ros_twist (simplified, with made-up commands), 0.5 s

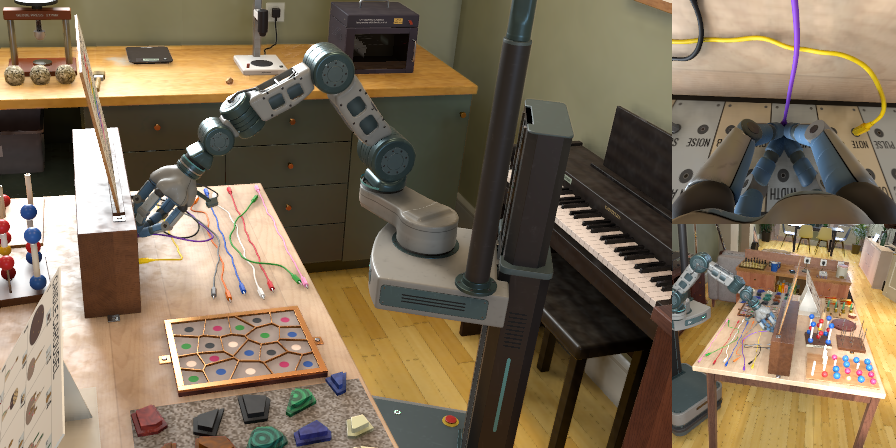R 682 177 82, 55 34 -76, 10 88 46, 2, tips 0 -12 159, 11 0 159, 0 9 157, -9 0 157. Base. Camera 37 1670 925, 12 -88 -45, -98 -17 7

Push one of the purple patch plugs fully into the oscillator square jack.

twist: {linear: {x: 0.012, y: 0.004, z: 0.000}, angular: {x: 0.04, y: -0.08, z: 0.00}}
gripper: {position: 0.000}
thumb: {thumb_x: 0.000, thumb_y: 0.022, thumb_z: -0.020}
index: {index_x: -0.026, index_y: 0.000, index_z: -0.036}
middle: {middle_x: 0.000, middle_y: -0.027, middle_z: -0.033}
ring: {ring_x: 0.025, ring_y: 0.000, ring_z: -0.033}
cmd_vel: {linear: {x: 0.000, y: 0.000}, angular: {z: 0.000}}
